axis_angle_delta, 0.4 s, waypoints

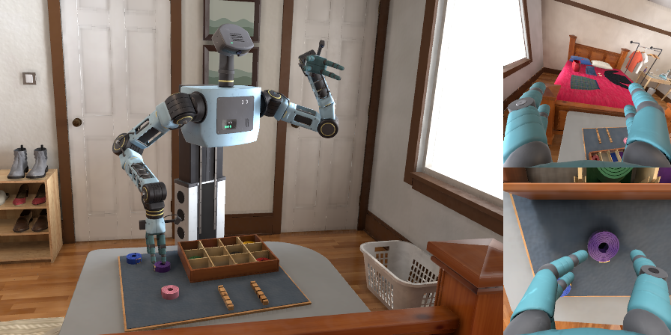R 165 -405 63, 1 0 -100, 91 -41 1, 58, tips 19 -6 131, 19 68 130, -19 92 115, -19 -28 131. L 406 157 711, 80 -59 -13, -56 -80 21, 112, tips 19 66 131, 19 -66 131, -19 -66 131, -19 66 131. Base. Camera 1416 -1171 739, -69 68 -24, 69 72 4

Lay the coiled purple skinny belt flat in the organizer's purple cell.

right position: 0.0 0.0 -0.5; rotation: -0.39 -0.61 -0.69 0.6; gripper: 5.8; index: 0.0 0.1 0.0; middle: 0.0 0.0 0.1; ring: 0.0 0.0 0.0
left position: 0.1 0.0 0.0
base: 0.0 0.0 0.0
